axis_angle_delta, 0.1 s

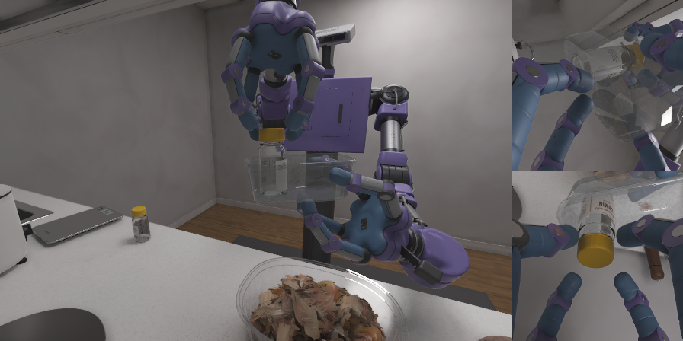R 808 -62 358, 38 5 -93, 55 79 27, 59, tips 0 -39 179, 39 0 179, 0 39 179, -39 0 179. L 789 -3 245, 31 -81 50, 53 58 61, 67, tips 0 67 179, 19 0 173, 0 -20 173, -62 -3 179. Camera 1155 16 380, -93 -28 -25, -29 96 -1

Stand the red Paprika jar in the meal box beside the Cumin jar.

right position: -0.5 -2.8 1.2; rotation: 0.01 0.10 1.00 1.1; gripper: 6.1; thumb: 0.0 0.0 0.0; index: 0.0 0.0 0.0; middle: 0.0 0.1 0.0; ring: 0.0 0.0 0.0
left position: 0.0 0.0 0.1; rotation: -0.88 -0.48 -0.05 0.2; gripper: 5.2; thumb: 0.0 -1.0 -0.1; index: 0.1 0.0 0.0; middle: -0.1 0.2 -0.1; ring: 1.4 0.9 -0.2
